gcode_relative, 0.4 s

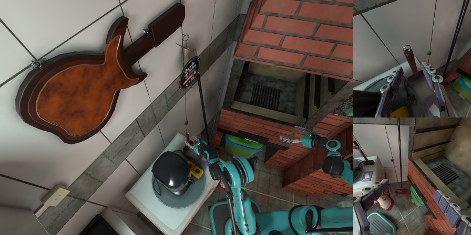R 504 -225 1186, 69 36 -63, 40 -91 -8, 116. L 599 348 1038, 68 35 -64, 45 -89 0, 53. Camera 57 427 2293, 51 0 -86, -12 -99 -7

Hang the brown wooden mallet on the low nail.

T1 G91 G1 X0.4 Y0.2 Z-0.1
T2 G91 G1 X20.1 Y9.8 Z-4.9 A0.0 B0.0 C0.0 S48.7
